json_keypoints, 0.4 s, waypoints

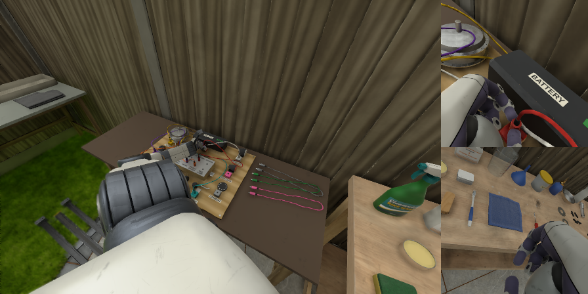R 390 -474 1201, 0 0 -100, 100 0 0, 6, tips 18 32 106, 18 62 108, 7 44 74, -10 40 66, -22 39 59. L 408 769 845, 71 2 -70, 9 -99 6, 2, tips 14 -34 107, 19 -57 107, 6 -45 63, -11 -43 56, -22 -42 51. Base. Head 58 43. Camera 91 67 1559, 38 62 -69, 85 -52 0
{"right": {"points": [390.6, -473.6, 1321.2, 377.0, -473.6, 1201.3, 403.5, -473.7, 1201.2], "thumb": [18.1, 31.5, 106.2], "index": [18.2, 62.4, 107.9], "middle": [6.6, 43.5, 73.9], "ring": [-9.8, 40.3, 66.0], "little": [-21.5, 39.5, 59.4]}, "left": {"points": [322.7, 766.2, 929.5, 409.2, 757.7, 846.1, 407.3, 779.4, 844.8], "thumb": [14.2, -34.1, 107.3], "index": [19.3, -56.7, 107.2], "middle": [6.5, -45.1, 62.9], "ring": [-10.6, -42.8, 55.6], "little": [-22.4, -41.7, 50.5]}, "base": [0.0, 0.0, 0.000], "head": [1.020, 0.759]}

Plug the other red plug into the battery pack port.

{"right": {"points": [392.5, -470.4, 1321.7, 378.6, -470.8, 1201.7, 405.3, -470.8, 1201.6], "thumb": [18.0, 31.3, 106.3], "index": [18.2, 62.0, 107.4], "middle": [6.6, 43.9, 73.6], "ring": [-9.8, 40.2, 65.6], "little": [-21.5, 39.5, 59.2]}, "left": {"points": [322.5, 764.5, 919.3, 408.7, 759.5, 835.3, 406.1, 779.8, 833.9], "thumb": [22.2, -63.1, 84.3], "index": [25.3, -30.7, 86.2], "middle": [6.4, -45.1, 62.8], "ring": [-10.8, -43.0, 55.4], "little": [-22.0, -41.7, 50.4]}, "base": [-0.1, 0.1, 0.000], "head": [1.018, 0.759]}
